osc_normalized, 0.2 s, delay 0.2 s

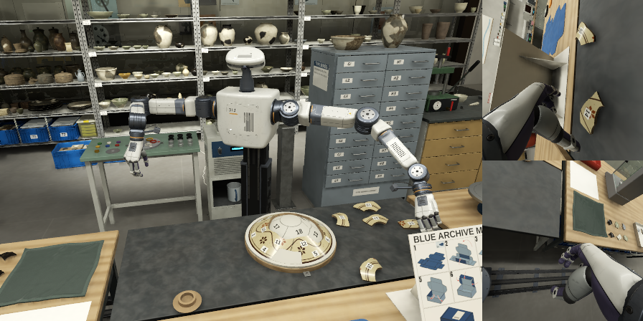R 452 -370 213, -35 -1 -94, 94 0 -35, 49, tips 15 15 124, 24 79 125, 6 79 125, -10 40 66, -22 39 59. L 402 831 98, 12 48 -87, -97 24 0, 71, tips 15 12 123, 16 -106 123, 6 -43 74, -10 -40 66, -21 -39 59. Base. Camera 1601 513 849, -86 -31 -40, -33 94 -2

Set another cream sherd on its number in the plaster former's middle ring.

[0.000, 0.000, 0.000, 0.000, 0.000, 0.000, -0.01, 0.000, 0.000, 0.000, 0.000, 0.000, 0.000, 0.000, 0.000, 0.000, 0.000, 0.000, 0.000, 0.000, 0.000, 0.000, -0.002, -0.022, -0.075, 0.000, 0.000, 0.000, 0.05, 0.000, 0.000, 0.000, 0.001, -0.017, 0.001, 0.000, 0.000, 0.000, 0.000, 0.000, 0.000, 0.000, 0.000, 0.000, 0.000, 0.000, 0.000]
